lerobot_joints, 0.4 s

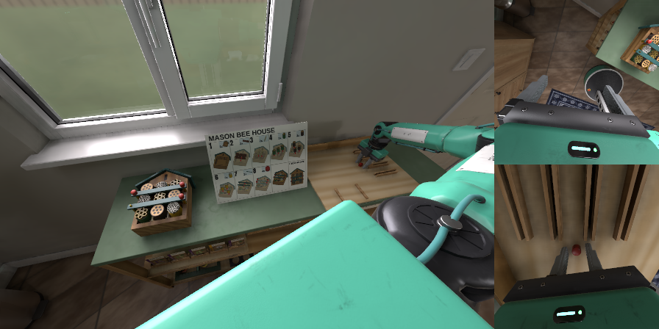R joints 80 92 -113 66 -75 60 -115, 344 -830 26, 0 0 -100, -100 9 0, 34. L joints -12 119 23 97 119 -94 17, 491 505 443, 0 0 -100, 0 -100 0, 110. Torso joints 642. Base. Head -28 48. Camera 122 -39 652, 59 -32 -74, -48 -88 0
{"right_j1.pos": 80.3, "right_j2.pos": 92.3, "right_j3.pos": -113.2, "right_j4.pos": 66.4, "right_j5.pos": -75.1, "right_j6.pos": 60.2, "right_j7.pos": -114.6, "right_grip.pos": 30, "left_j1.pos": -12.4, "left_j2.pos": 119.1, "left_j3.pos": 22.7, "left_j4.pos": 96.8, "left_j5.pos": 119.2, "left_j6.pos": -94.3, "left_j7.pos": 16.9, "left_grip.pos": 100, "t1.pos": 642.1, "forward.pos": 0.0, "left.pos": 0.0, "turn_left.pos": 0.0, "pan.pos": -28.5, "tilt.pos": 47.8}

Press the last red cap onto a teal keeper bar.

{"right_j1.pos": 80.2, "right_j2.pos": 92.4, "right_j3.pos": -113.2, "right_j4.pos": 66.5, "right_j5.pos": -75.1, "right_j6.pos": 60.0, "right_j7.pos": -114.9, "right_grip.pos": 0, "left_j1.pos": -12.4, "left_j2.pos": 119.1, "left_j3.pos": 22.7, "left_j4.pos": 96.7, "left_j5.pos": 119.3, "left_j6.pos": -94.3, "left_j7.pos": 16.9, "left_grip.pos": 100, "t1.pos": 642.1, "forward.pos": -0.1, "left.pos": -0.1, "turn_left.pos": 0.0, "pan.pos": -28.4, "tilt.pos": 47.8}
